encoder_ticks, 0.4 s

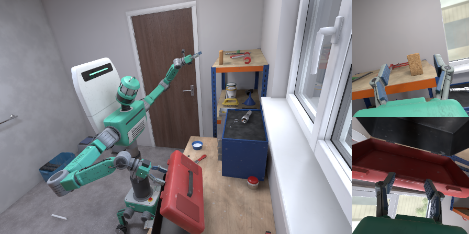R joints 130 95 66 120 -102 -47 19, 515 -499 284, 85 17 -50, -21 98 -1, 68. L joints 134 74 93 101 -131 -38 -134, 528 501 713, 94 -1 34, -1 -100 -2, 95. Torso joints 344. Base. Camera 858 -1151 950, -31 85 -43, 95 29 -11
3526,3127,2797,3413,883,1508,2268,68,3574,2889,3112,3199,556,1618,526,95,344,0,0,2048

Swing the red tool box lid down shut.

3459,3275,2750,3499,775,1668,2252,58,3573,2888,3111,3199,554,1618,527,95,345,0,0,2048
